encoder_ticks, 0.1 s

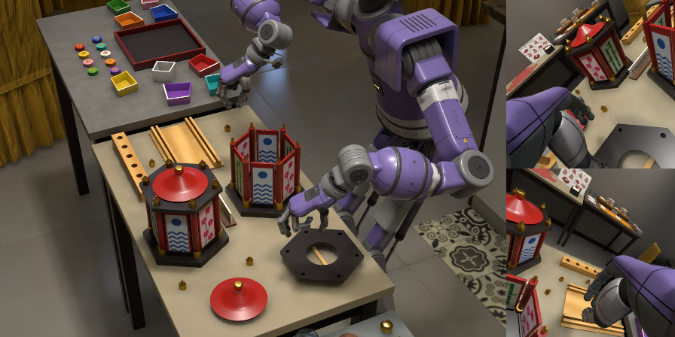R joints 137 29 -111 130 64 -89 119, 442 -66 188, 3 -2 -100, 95 -30 3, 9, tips 13 37 124, 21 62 126, 4 59 126, -10 40 66. L joints 19 56 13 116 64 -73 -5, 439 359 87, 0 0 -100, -94 35 0, 65, tips 15 -7 124, 24 -87 126, 7 -87 125, -10 -40 66. Torso joints 446. Base. Camera 1036 1502 1270, -30 -73 -61, -92 39 -2
3605,2379,786,3523,2781,1040,3405,9,13,37,124,21,62,126,4,59,126,-10,40,66,2268,2687,2198,3363,2781,1219,1988,65,15,-7,124,24,-87,126,7,-87,125,-10,-40,66,446,0,0,2048

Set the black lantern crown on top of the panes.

3619,2467,773,3567,2740,1112,3280,9,13,36,124,21,62,126,4,59,125,-10,40,66,2258,2644,2168,3374,2661,1238,2094,65,15,-7,124,23,-87,126,7,-86,125,-10,-40,66,446,0,0,2048
